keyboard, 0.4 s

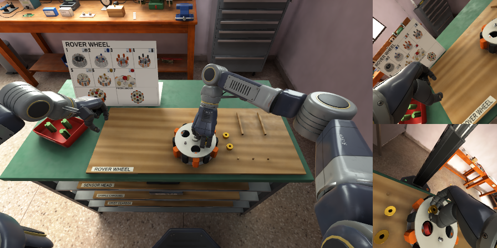R 76 542 343, 0 100 -1, -27 -1 -96, 18, tips 14 30 124, 24 63 125, 6 63 125, -10 43 56, -22 41 51. L -294 465 366, 0 100 0, -26 0 -96, 23, tips 15 -20 125, 15 -73 126, 7 -44 74, -10 -40 66, -21 -39 60. Base. Head 0 52. Camera 638, 0 79 61, 100 0 0

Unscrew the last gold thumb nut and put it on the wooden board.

R> a1 e20 z6 thumb 1 -19 5 index 1 14 3 middle 0 10 3 L> x1
